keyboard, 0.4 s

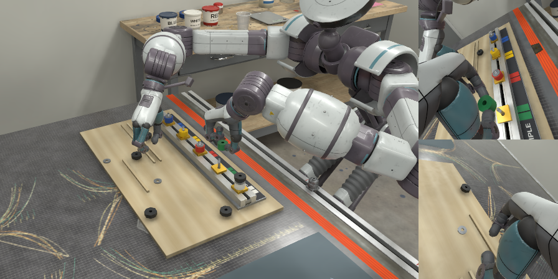R -173 718 1144, -2 100 -4, -41 -4 -91, 18, tips 24 32 133, 26 85 135, 9 54 93. L 40 681 1084, -1 100 2, 71 2 -70, 12, tips 25 -35 133, 27 -78 136, 9 -56 78. Base. Camera 806, 0 52 86, 100 -1 0

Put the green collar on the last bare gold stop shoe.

R> a88 f20 w21 q15 L> a6 f26 w5 x12
